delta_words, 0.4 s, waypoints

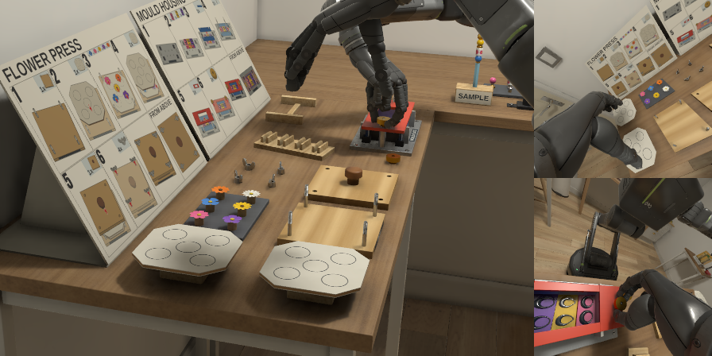R 238 475 1531, 0 100 0, 70 0 -71, 22, tips 15 28 125, 24 65 125, 6 65 125, -10 40 66, -21 39 60. L 105 282 1054, 0 100 0, 97 0 -25, 96, tips 15 12 123, 21 -106 124, 4 -106 125, -13 -107 122, -28 -104 102. Base. Camera 1340, 1 37 93, 100 -3 0

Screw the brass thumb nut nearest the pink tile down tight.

R down 1 away 1 tipaway 1 cw 18 close 17t501508498i499495499m500494498r500500499l500500499 L right 0
